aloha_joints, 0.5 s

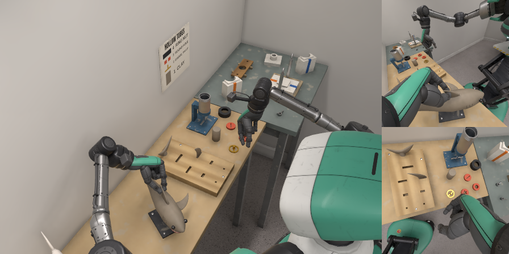R joints 65 46 -48 89 72 -100 55, 509 -220 135, -50 33 -80, 78 -23 -58, 16, tips 15 25 124, 15 68 125, 6 44 74, -10 41 66, -21 39 60. L joints 83 40 -71 68 125 -95 -43, 480 146 179, -51 -7 -86, -10 99 -2, 0, tips 15 -38 124, 16 -53 126, 6 -45 63, -10 -43 56, -22 -41 51. Torso joints 273. Base. Camera -103 437 1056, 60 -41 -69, -57 -82 -1
[1.440, 0.690, -1.241, 1.192, 2.181, -1.659, -0.745, 0.00, 0.015, -0.038, 0.124, 0.016, -0.053, 0.126, 0.006, -0.045, 0.063, -0.010, -0.043, 0.056, -0.022, -0.041, 0.051, 1.140, 0.806, -0.840, 1.550, 1.264, -1.751, 0.960, 0.16, 0.015, 0.025, 0.124, 0.015, 0.068, 0.125, 0.006, 0.044, 0.074, -0.010, 0.041, 0.066, -0.021, 0.039, 0.060, 0.273, 0.000, 0.000, 0.000]

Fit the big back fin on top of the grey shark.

[1.436, 0.691, -1.241, 1.190, 2.178, -1.659, -0.750, 0.00, 0.015, -0.037, 0.124, 0.016, -0.053, 0.126, 0.006, -0.045, 0.064, -0.010, -0.043, 0.056, -0.022, -0.041, 0.051, 1.171, 0.757, -0.875, 1.541, 1.195, -1.727, 0.921, 0.16, 0.015, 0.025, 0.124, 0.015, 0.068, 0.125, 0.007, 0.044, 0.074, -0.010, 0.041, 0.065, -0.021, 0.039, 0.060, 0.273, 0.000, 0.000, 0.000]
